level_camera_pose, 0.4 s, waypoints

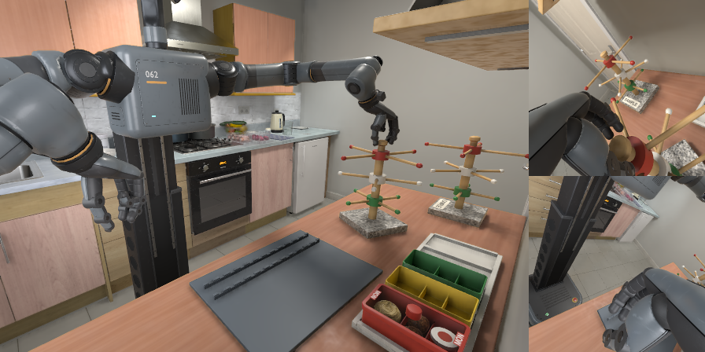R -264 216 437, 0 100 0, 29 0 96, 22, tips 17 28 123, 25 67 125, 6 66 125, -13 40 66. L 403 154 904, 3 100 3, -92 4 -39, 43, tips 17 -17 124, 26 -76 125, 6 -76 125, -13 -40 66. Base. Camera 474, 0 30 95, 100 0 0
R434554359500600500529500596022t500500500i500500500m500500500r500500500 L601538476503600503408504461043t500500500i500500500m500500500r500500500 B500500500

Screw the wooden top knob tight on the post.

Rt500499501i500501501m500499500r500500499 L601538476503600504443505418043t500499500r500500501
